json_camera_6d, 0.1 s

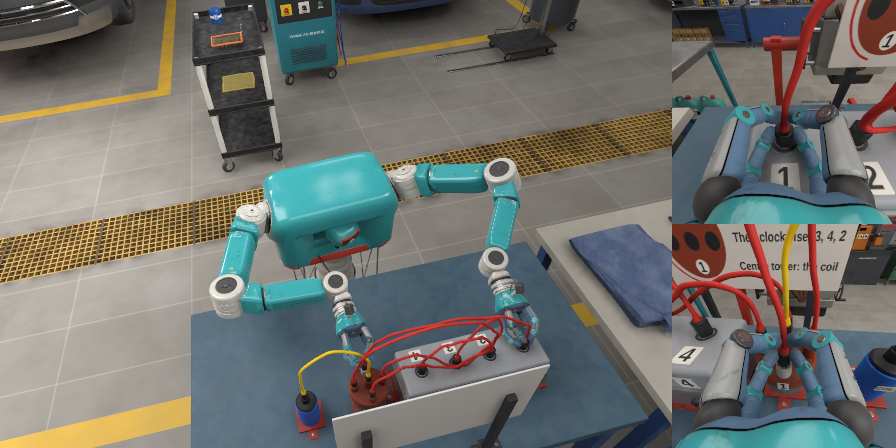R 69 339 1126, 33 78 -53, -66 59 47, 15, tips 0 -12 120, 12 0 120, 0 17 122, -17 0 122. L 474 288 1133, 22 86 -47, -71 -19 -68, 20, tips 0 13 120, 12 0 119, 0 -20 123, -21 0 123. Base. Camera 1213, -6 -69 -72
{"right": {"position": [0.069, 0.339, 1.126], "rotation": [-0.681, -0.197, -0.705, -0.656, 0.593, 0.467], "gripper": 0.015, "thumb": [0.000, -0.012, 0.120], "index": [0.012, 0.000, 0.120], "middle": [0.000, 0.017, 0.122], "ring": [-0.017, 0.000, 0.122]}, "left": {"position": [0.474, 0.288, 1.133], "rotation": [0.673, -0.480, -0.562, -0.706, -0.192, -0.682], "gripper": 0.020, "thumb": [0.000, 0.013, 0.120], "index": [0.012, 0.000, 0.119], "middle": [0.000, -0.020, 0.123], "ring": [-0.021, 0.000, 0.123]}, "base": [0.000, 0.000, 0.000]}

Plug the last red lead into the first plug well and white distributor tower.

{"right": {"position": [0.068, 0.340, 1.126], "rotation": [-0.681, -0.198, -0.706, -0.656, 0.592, 0.467], "gripper": 0.041, "thumb": [0.000, -0.029, 0.124], "index": [0.028, 0.000, 0.123], "middle": [0.000, 0.028, 0.124], "ring": [-0.028, 0.000, 0.123]}, "left": {"position": [0.474, 0.289, 1.134], "rotation": [0.673, -0.481, -0.562, -0.707, -0.192, -0.681], "gripper": 0.051, "thumb": [0.000, 0.035, 0.124], "index": [0.035, 0.000, 0.123], "middle": [0.000, -0.032, 0.123], "ring": [-0.032, 0.000, 0.123]}, "base": [0.000, 0.000, 0.000]}
